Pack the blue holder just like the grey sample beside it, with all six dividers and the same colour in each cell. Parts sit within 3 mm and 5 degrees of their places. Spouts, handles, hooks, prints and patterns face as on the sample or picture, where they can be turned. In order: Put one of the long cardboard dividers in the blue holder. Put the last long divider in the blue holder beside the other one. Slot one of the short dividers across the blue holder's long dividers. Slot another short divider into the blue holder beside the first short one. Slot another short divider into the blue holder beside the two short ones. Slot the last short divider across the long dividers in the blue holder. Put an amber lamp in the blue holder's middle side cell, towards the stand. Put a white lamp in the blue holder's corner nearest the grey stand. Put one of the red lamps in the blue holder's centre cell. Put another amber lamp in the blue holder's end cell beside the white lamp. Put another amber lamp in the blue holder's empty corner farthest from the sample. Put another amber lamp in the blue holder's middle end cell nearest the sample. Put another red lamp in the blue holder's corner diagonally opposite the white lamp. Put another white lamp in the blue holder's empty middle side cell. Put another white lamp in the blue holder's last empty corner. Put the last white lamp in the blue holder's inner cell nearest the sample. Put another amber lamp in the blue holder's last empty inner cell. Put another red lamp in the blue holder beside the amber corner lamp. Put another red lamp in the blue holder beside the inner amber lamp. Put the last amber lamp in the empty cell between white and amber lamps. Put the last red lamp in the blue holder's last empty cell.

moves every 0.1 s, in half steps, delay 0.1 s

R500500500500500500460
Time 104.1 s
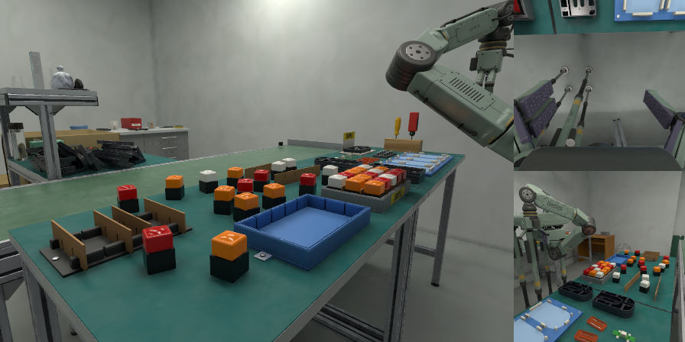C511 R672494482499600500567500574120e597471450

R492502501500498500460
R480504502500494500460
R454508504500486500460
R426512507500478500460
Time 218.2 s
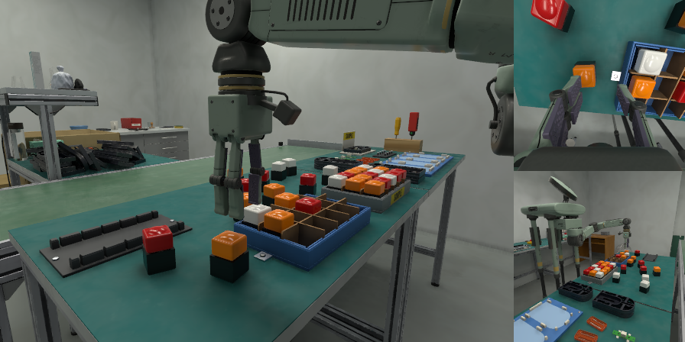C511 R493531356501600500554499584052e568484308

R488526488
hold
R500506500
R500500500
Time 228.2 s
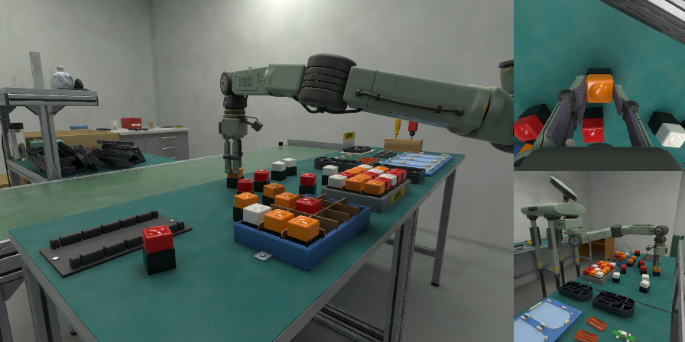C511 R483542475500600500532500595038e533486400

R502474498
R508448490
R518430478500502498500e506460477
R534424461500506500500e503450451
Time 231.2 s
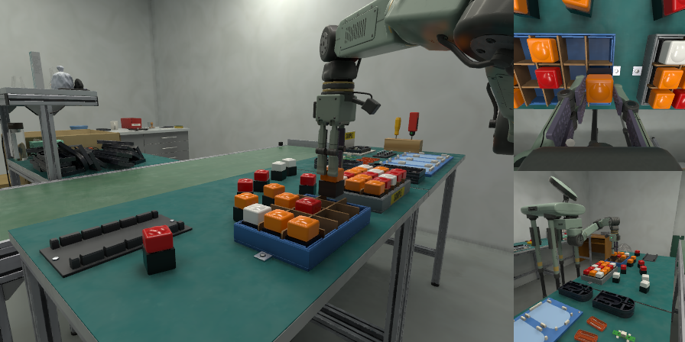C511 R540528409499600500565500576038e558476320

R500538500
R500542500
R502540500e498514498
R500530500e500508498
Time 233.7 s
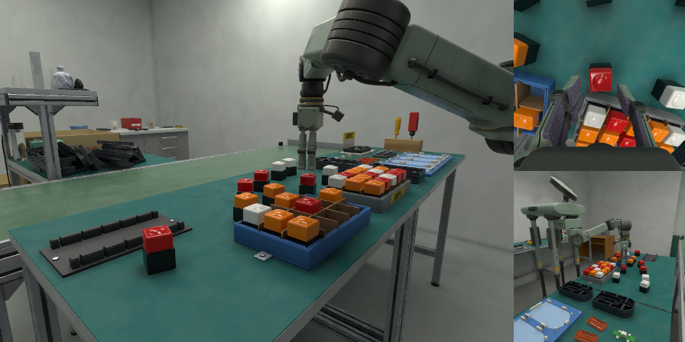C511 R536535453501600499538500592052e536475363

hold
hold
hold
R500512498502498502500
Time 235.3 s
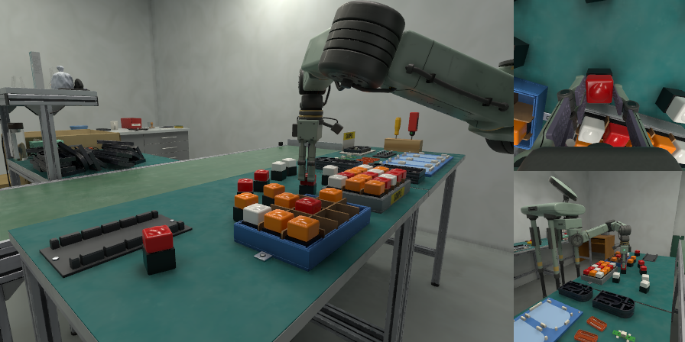C511 R535542453500600500536500593038e535477363

hold
hold
R500488500
R502472498
R503444491
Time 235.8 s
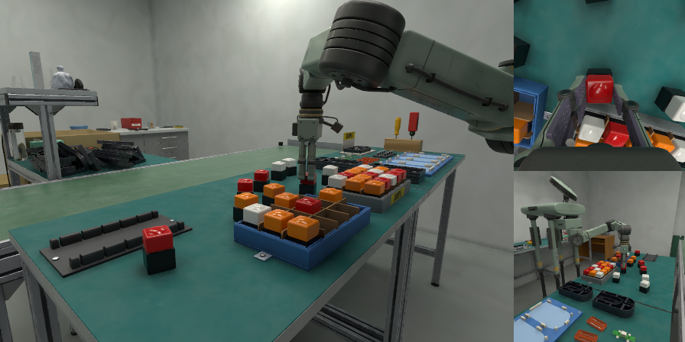C511 R535540453500600500536500593038e535477363

R503424485500502500500e508488486
R508410468500506500500e508498474
R513412449500510500500e515490459
R519426427500514500500e525484438
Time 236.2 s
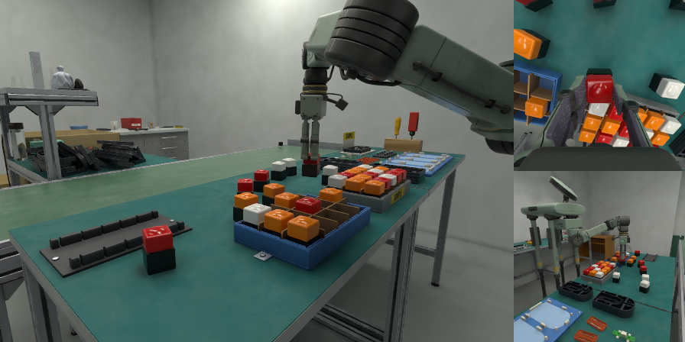C511 R537524448499600501539499592038e537475359

R523446413500516498500e531492423
R527468400498518498500e541494409
R528486395498520498500e548502404
R529496393498520500500e549520402
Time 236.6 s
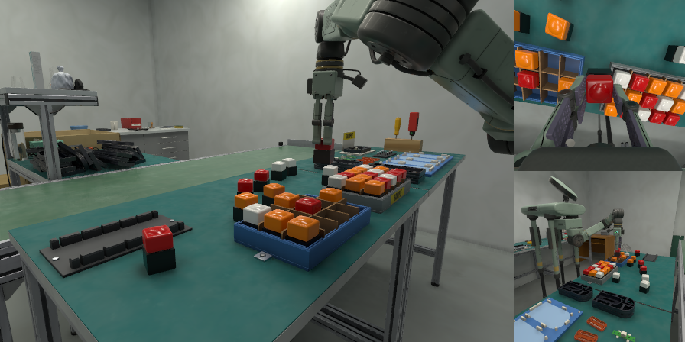C511 R542514430499600501550499587038e543473343

R528502395500520500500e552532405
R528510395498520498500e566524403
R527522404498518498500e581508408
R517550438498512500500e560512436
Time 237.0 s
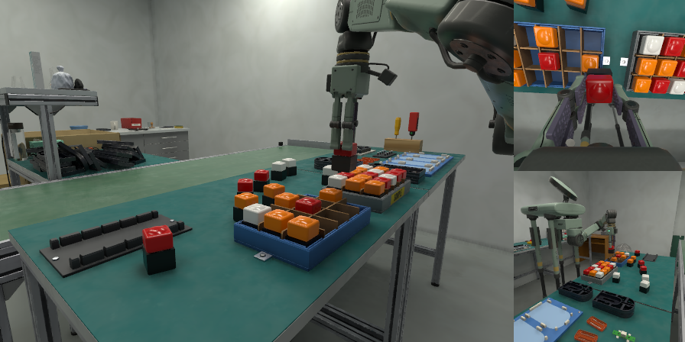C511 R548515407499600502562499579038e556477322

R509570470e528528464
R503562491e505528485
R502540498
R502518500
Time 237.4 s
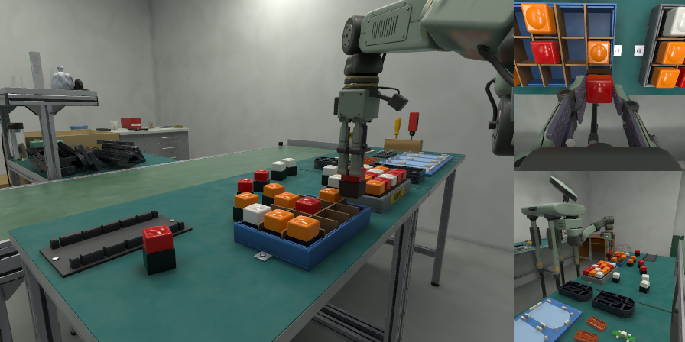C511 R549527401499600501565500576038e564482313

R500506500
hold
hold
R500502498500500498500
R500508498
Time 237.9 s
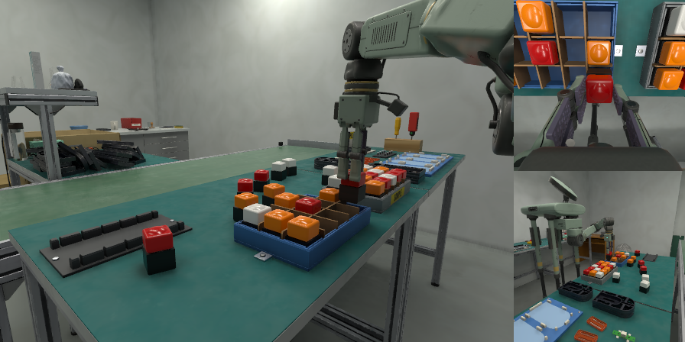C511 R549529401499600501565500576038e564483313

R502522498
R502536500500502500500
R500542500
R500540500
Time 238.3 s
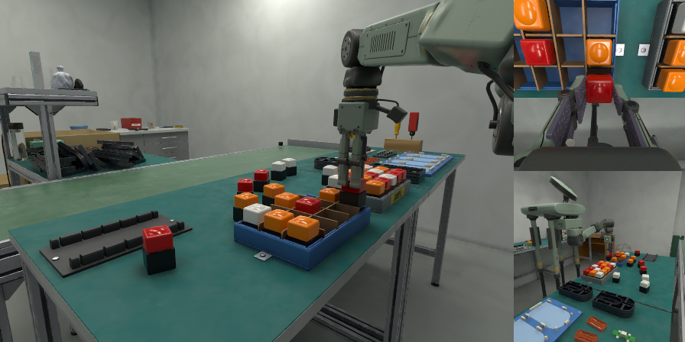C511 R550533401500600501565500576038e563486312

R500532500
R500522500500500500510
R500510500500500500509
hold
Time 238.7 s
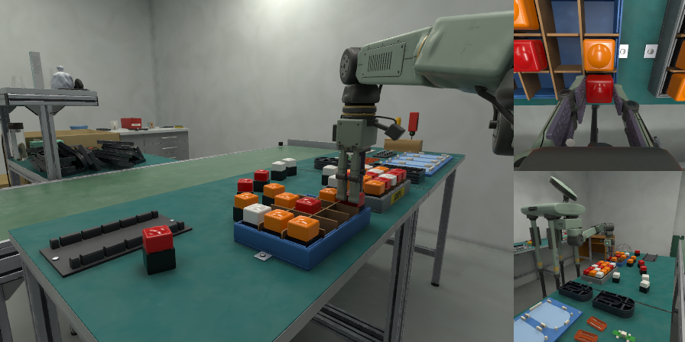C511 R550540401500600501565499576038e563490311

hold
hold
hold
R500486500500500500505e503484504
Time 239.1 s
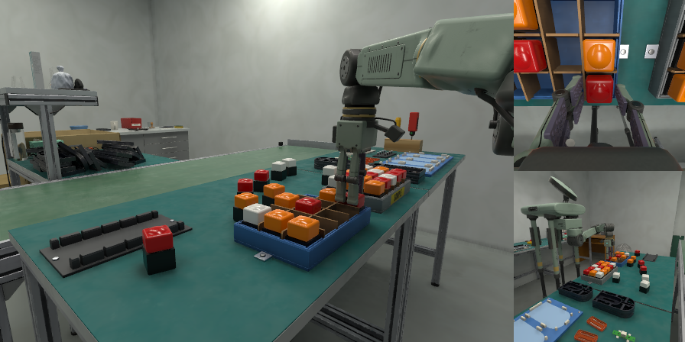C511 R549540401500600501565499576047e563490311

R500468502
R501442508
R502428522500498500500
R506444558498496500500
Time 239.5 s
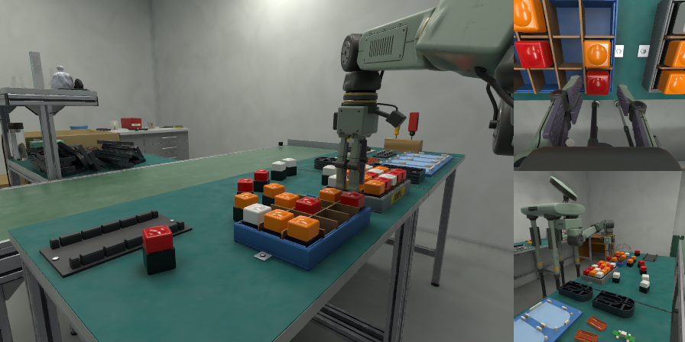C511 R550531402500600501565499576052e563486312

R509472592498494498500e440442582
R512492612500494498500e433448602
R513498616500494500500e438454609
R513500616502494500500e436484615
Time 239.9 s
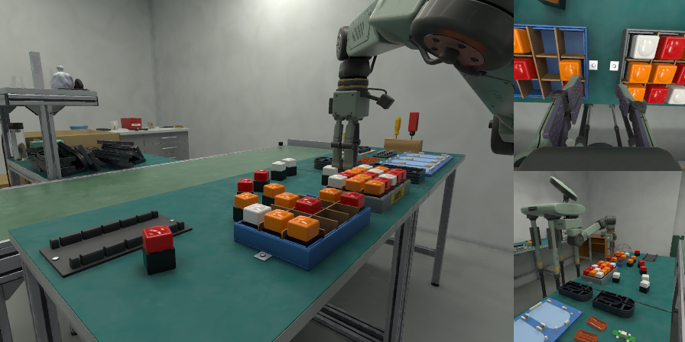C511 R552526421500600500562500578052e552474328

R512500614502494500500e437506615
R513500616502492500500
R512502614500492500500e459506619
R512502614502494500500e465520620
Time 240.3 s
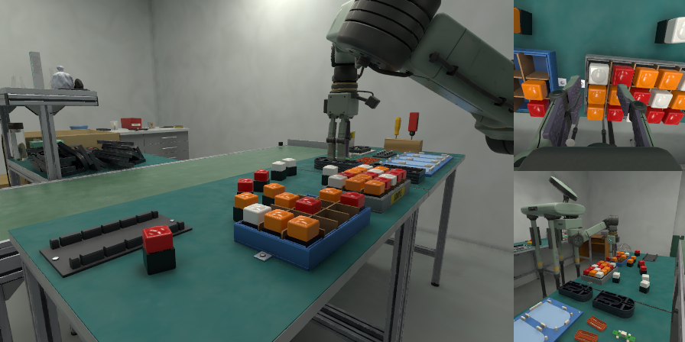C511 R554525445500600499558500582052e540472354

R512506614502494500500
R512512614502494502500
R512518610502494502500
R510530598500494502500
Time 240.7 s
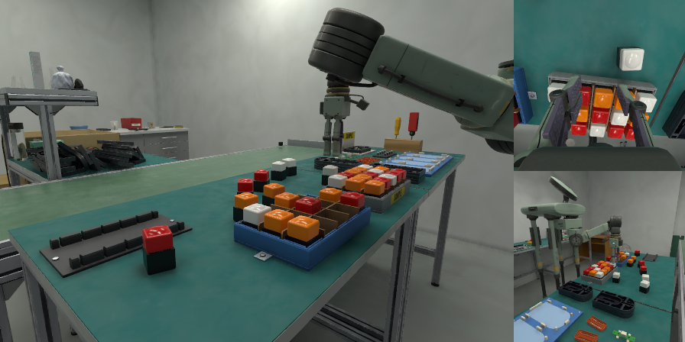C511 R557527470501600500554500584052e534474379

R509542582500494500500
R505542550e502514546
R502536522
R499518504
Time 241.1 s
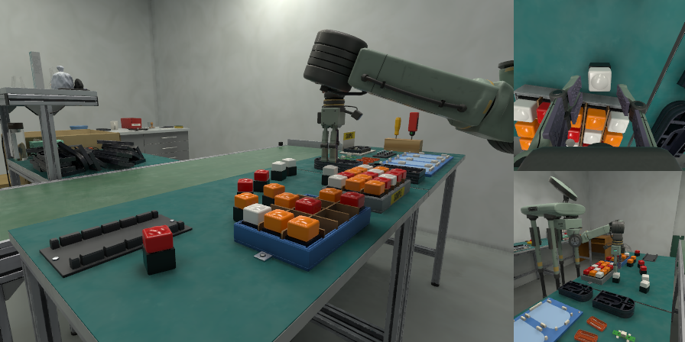C511 R559535484501600499552501586052e535477397

hold
R498502500
hold
hold
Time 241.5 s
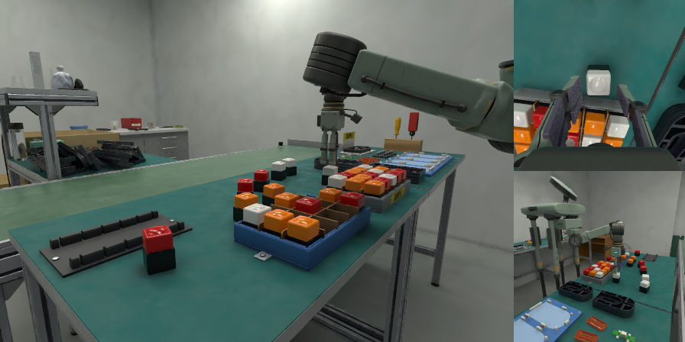C511 R559537484501600500552500586052e535478397

hold
R500510498
R500522498502500502490
R500526498
R500522500
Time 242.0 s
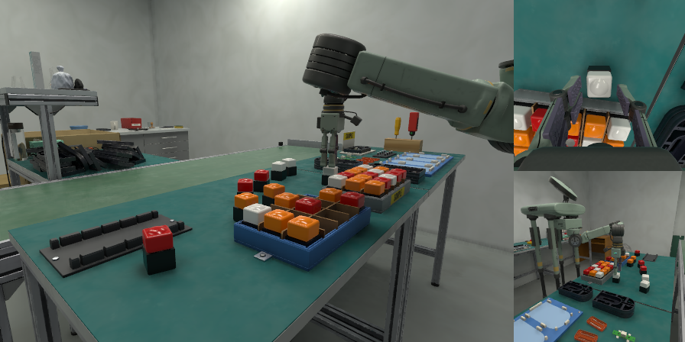C511 R558539484500600500552500586051e534479396

hold
R500504500
hold
R500500500500500500460
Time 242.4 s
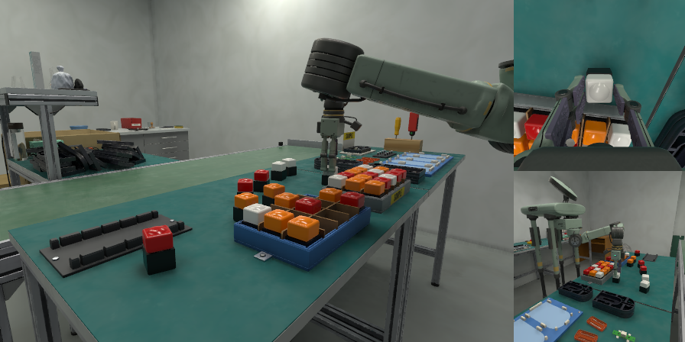C511 R559542484500600501552499586042e534480396

R500500500500500500460
R500500500500500500460
hold
hold
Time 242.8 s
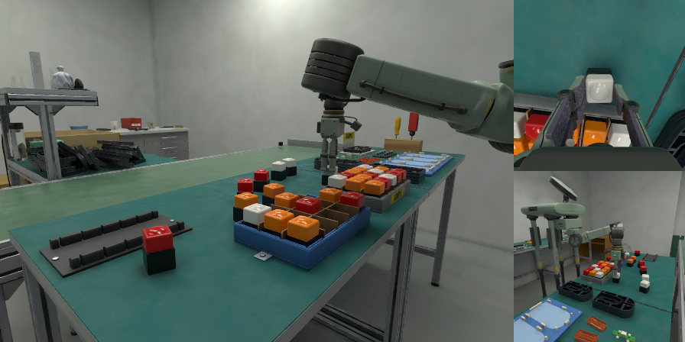C511 R559542484500600501552499586038e534480396

hold
hold
hold
R500488500
R500472498
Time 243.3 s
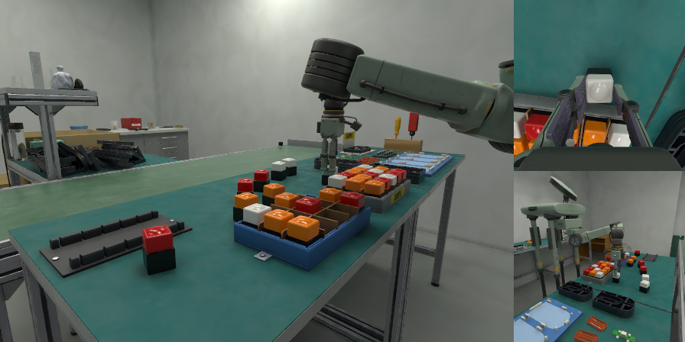C511 R559542484500600501552499586038e534480396

R496444491e508468490
R494422481500502500500
R491412459
R487418441498502500500
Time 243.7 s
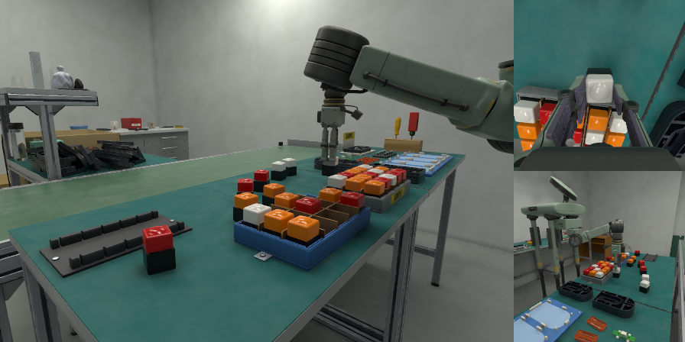C511 R558531482500600501552499585038e535475394

R479432420498504500500e505472424
R477450409e504484410
R476466401500504500500e505498402
R475480397500506500500e508508397
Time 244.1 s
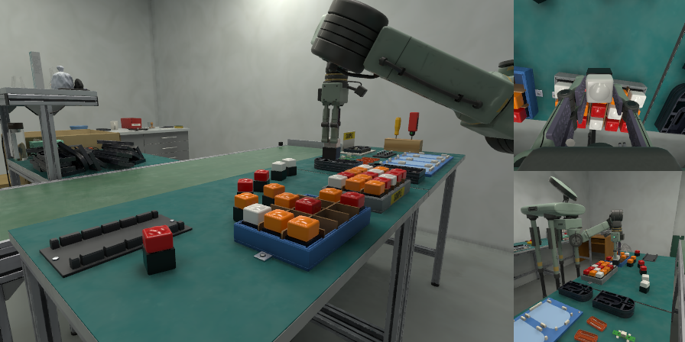C511 R554516466499600501554500584038e536470378

R475492393498506498500e512516396
R473498393498504498500e516522396
R473500393498504500500e520528399
R475500393498506500500e527530400
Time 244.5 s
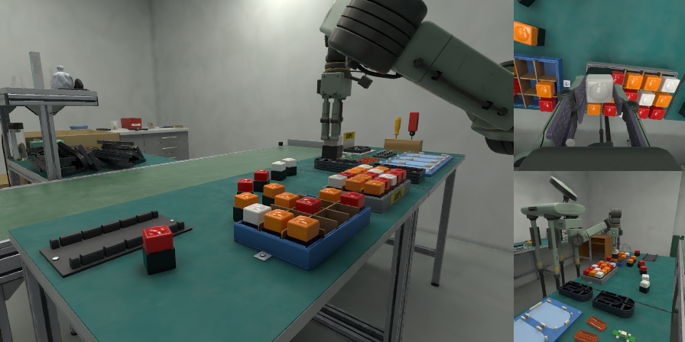C511 R549513444500600501557499582038e539473356

R474502391e544516394
R472502391498504498500e558502396
R472502391498506500500e571494398
R473500393500506500500e574498405
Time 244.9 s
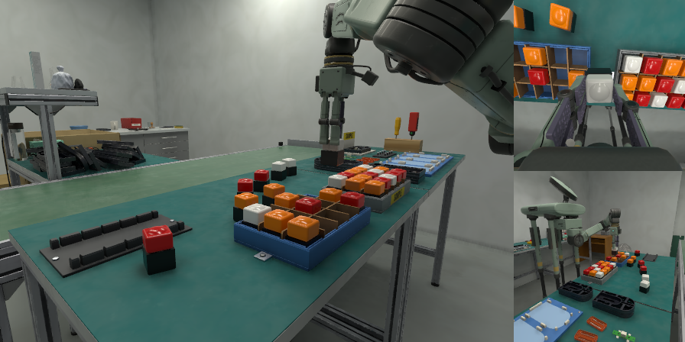C511 R543513421500600501560500580038e547476333

R474500391500504500500e582496412
R475502395498504500500e582498424
R473510395498506500500e585498432
R475522405e577504443
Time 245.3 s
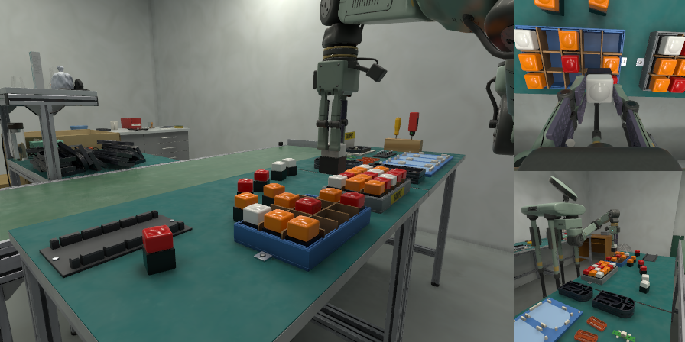C511 R538514398499600501563500578038e565476314

R481548430500502500500e553522456
R491568463e524536473
R496562487e506532487
R500540498e499518496
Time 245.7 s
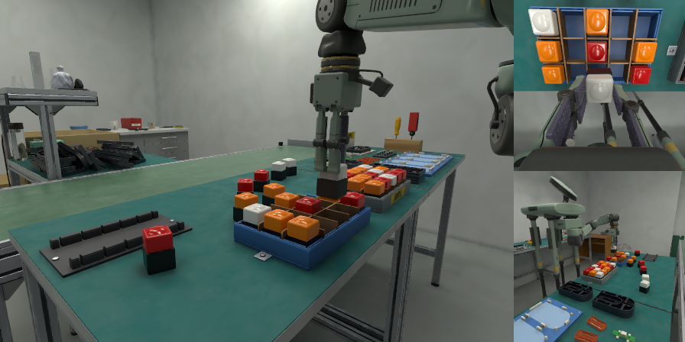C511 R534523383500600501565499576038e576481305

R502518500
R500504500
hold
hold
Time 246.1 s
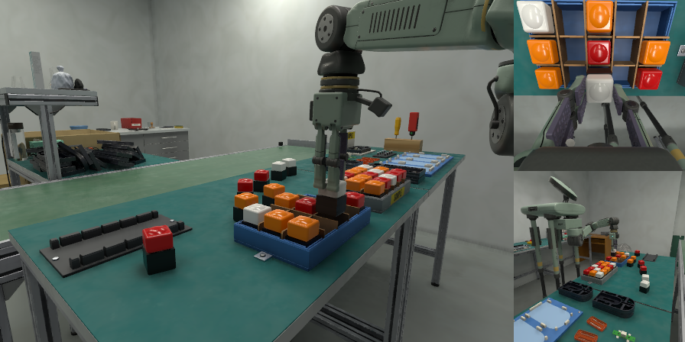C511 R534528383500600501565500576038e576483304

R500504500498502500500
R500510500
R502524500
R502536500
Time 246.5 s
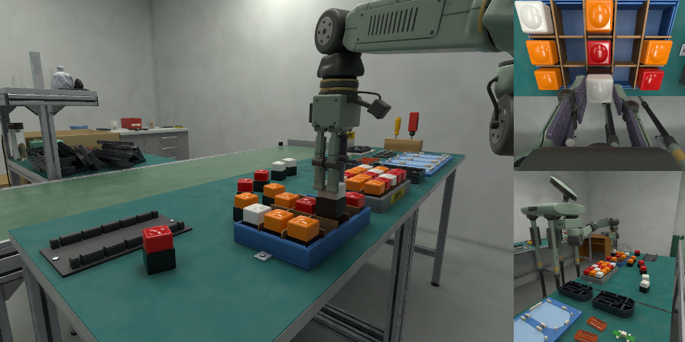C511 R534530383499600500565500576038e576484304

R500542500
R500540500
R500530500
R500520500500500500510e500504500
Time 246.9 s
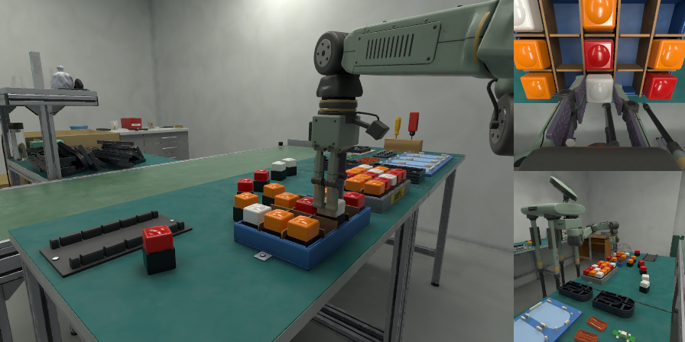C511 R534538383500600500565500576038e576488303

R500510500500500500509
hold
R500500500
hold
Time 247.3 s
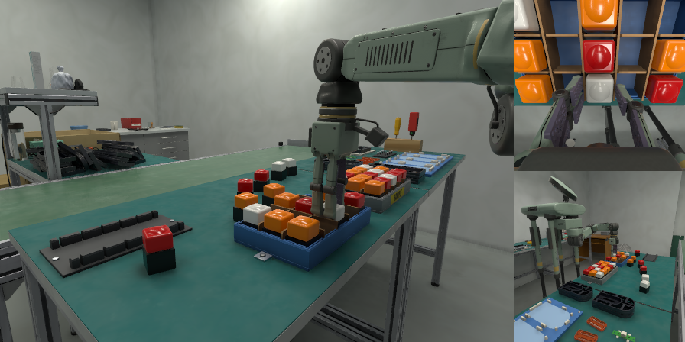C511 R534540383500600500565500576047e576489303

hold
R500486500500500500505
R500470502
R499444508
R498428521e484458521
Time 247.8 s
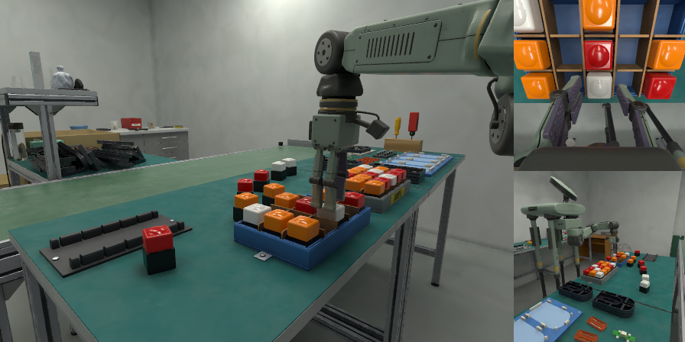C511 R534536383500600500565500576052e576488303

R492442556500496498500e457450542
R488470592500494498500e430454563
R485494608500494500500e421464577
R486498614500494500500e420468586
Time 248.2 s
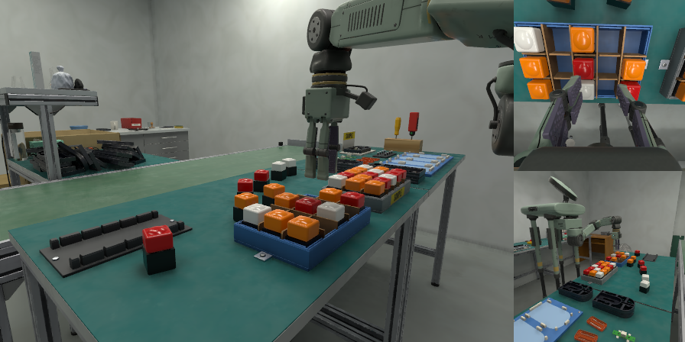C511 R532526397500600500563500578052e567478311

R486500612500494500500e427474588
R486500614e432478594
R486502612502494502500e440488594
R485502610502494502500e436516597
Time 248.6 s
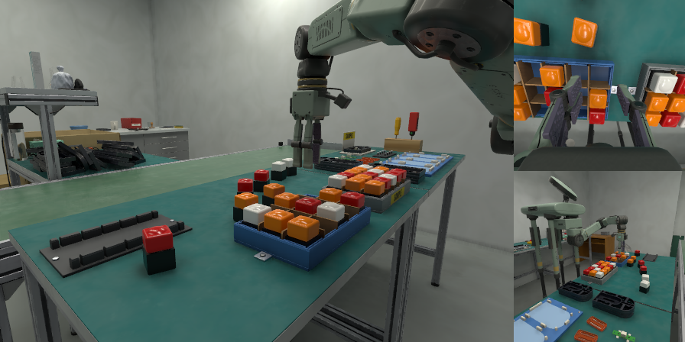C511 R529526421500600499560501580052e551472331

R486502612502494500500e440522604
R484504615500494500500
R484502613500494502500
R486500612502494502500
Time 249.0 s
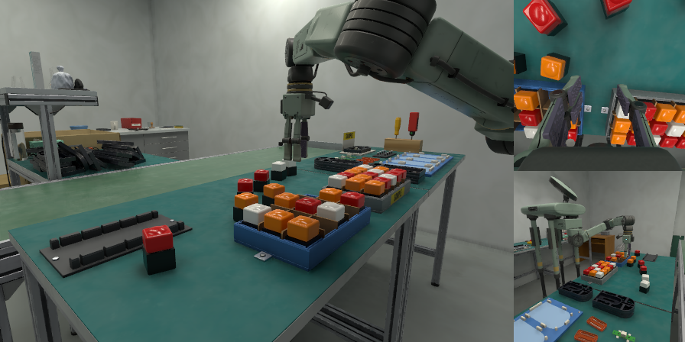C511 R526526445501600499556501583052e539474353

R485500610502494502500e483496607
R485502610500494502500e491496607
R484504613500494502500e496504613
R483508611502494502500e502510609
